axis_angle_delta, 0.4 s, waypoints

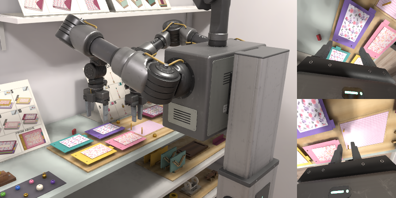R 457 -15 903, 0 0 -100, 4 -100 0, 27. L 552 140 928, 0 0 -100, -97 -24 0, 84. Base. Camera -556 945 1466, 66 -68 -32, -71 -70 1

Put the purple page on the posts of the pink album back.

right position: 0.0 0.1 0.0
left position: -0.1 -1.0 -2.7; rotation: -0.03 0.00 -1.00 11.5
base: 0.0 0.0 0.0
